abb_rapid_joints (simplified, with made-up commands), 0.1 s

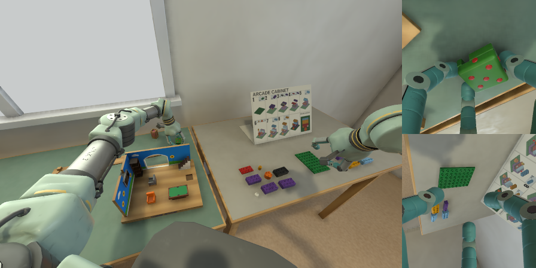R joints 104 54 -99 115 90 -88 76, 580 -280 229, 59 -4 -81, 78 28 56, 49, tips 0 -41 146, 25 15 147, -24 14 147. L joints 82 31 -101 36 -95 82 5, 663 343 21, 9 -19 -98, 89 45 0, 41, tips 0 46 147, 16 -12 149, -16 -11 150. Torso joints 304. Base. Camera 108 26 590, 74 24 -63, 31 -95 0
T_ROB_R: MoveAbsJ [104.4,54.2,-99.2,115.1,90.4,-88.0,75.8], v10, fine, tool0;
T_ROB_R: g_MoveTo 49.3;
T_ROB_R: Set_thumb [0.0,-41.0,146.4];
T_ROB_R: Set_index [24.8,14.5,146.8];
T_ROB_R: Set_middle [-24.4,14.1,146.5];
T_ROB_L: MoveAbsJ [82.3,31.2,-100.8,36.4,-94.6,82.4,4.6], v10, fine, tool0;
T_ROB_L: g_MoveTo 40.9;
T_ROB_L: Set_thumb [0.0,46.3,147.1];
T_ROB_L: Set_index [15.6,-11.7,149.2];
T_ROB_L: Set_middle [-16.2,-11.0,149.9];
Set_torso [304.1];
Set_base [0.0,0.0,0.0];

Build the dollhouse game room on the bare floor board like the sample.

T_ROB_R: MoveAbsJ [104.5,54.2,-99.2,115.2,90.4,-88.1,75.8], v10, fine, tool0;
T_ROB_R: g_MoveTo 49.0;
T_ROB_R: Set_thumb [0.0,-40.9,146.4];
T_ROB_R: Set_index [24.4,14.4,146.9];
T_ROB_R: Set_middle [-24.5,14.1,146.5];
T_ROB_L: MoveAbsJ [84.3,32.3,-101.4,39.1,-95.2,83.7,5.9], v150, fine, tool0;
T_ROB_L: g_MoveTo 26.1;
T_ROB_L: Set_thumb [0.0,36.6,145.6];
T_ROB_L: Set_index [13.7,-7.9,148.3];
T_ROB_L: Set_middle [-14.2,-5.6,148.7];
Set_base [0.0,0.1,0.0];
